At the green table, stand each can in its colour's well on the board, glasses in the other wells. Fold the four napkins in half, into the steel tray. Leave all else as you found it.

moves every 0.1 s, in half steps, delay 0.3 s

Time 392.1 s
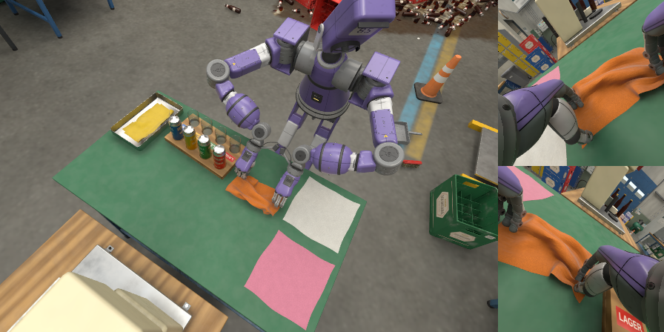C558 R512753397499600499439498421000t516541625i521557624m503550626r487547622e479679470 L548753373500600499549501587057t515487624i521417625m504413624r487418621e630680376

L500508500
L500508500
hold
hold
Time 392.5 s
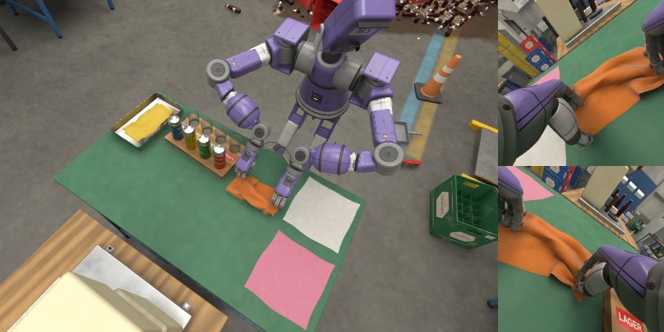C558 R512753397499600499439498421000t516541625i521557624m503550626r487547622e479679470 L548753373500600499549501587059t515490624i521416625m504416625r487416621e630680376

hold
hold
L500506500
hold
L500508500
hold
Lm500500501
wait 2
Lt501499501
hold
Li500502500m500501500r500501500
Li500506501m500506501r499507500
hold
Li500506501m500506501r500506500
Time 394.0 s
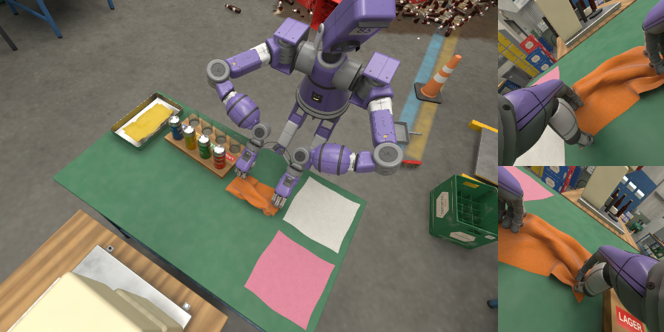C558 R512753397499600499439498421000t516541625i521557624m503550626r487547622e479679470 L548754373499600499549501587058t515490625i521417625m504417625r487416621e630681376

Li500508500m500507500r501506500
Li500508500m500507500r501506500
Li500509499m500507499r500506500
Li500508499m500507499r500506500
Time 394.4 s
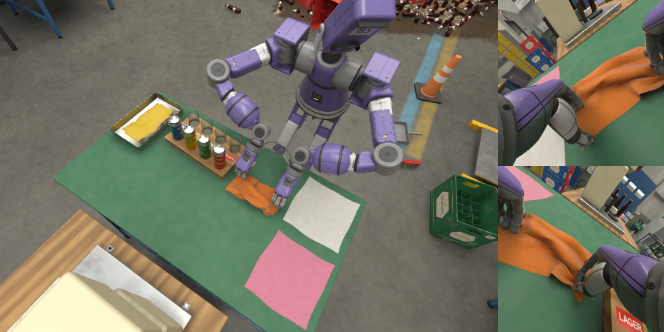C558 R512753397499600499439498421000t516541625i521557624m503550626r487547622e479679470 L548753372499600498549502587055t515491625i521421626m504421626r487423621e630681376

Lm500506499
hold
hold
hold
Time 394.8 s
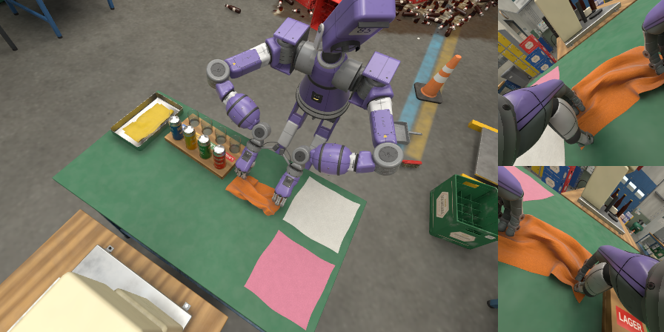C558 R512753397499600499439498421000t516541625i521557624m503550626r487547622e479679470 L548754373499600499549501587044t514490625i521431626m504430625r487430621e630681376

hold
Lt500495499i500504500m500503500r500503500
L503506500t500493499i500506500m500505500r500505500
hold
L501504501t500492500i500503499m500505500r500505500
L501504501501500499500t500493500m500505500r500505500
Lm500505500r500505500
